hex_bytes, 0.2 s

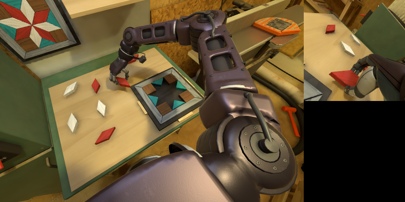R -145 450 395, 0 100 1, -85 0 -53, 33, tips 13 15 104, 20 60 105, 5 60 105, -8 34 48, -18 34 43. Base. Head -32 58. Camera 525, 0 85 53, 100 0 0

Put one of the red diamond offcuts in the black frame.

9695FB7FC800800800C6F80080080080C7FE7FF80080080080180C7F77FB8117F0800800800800800
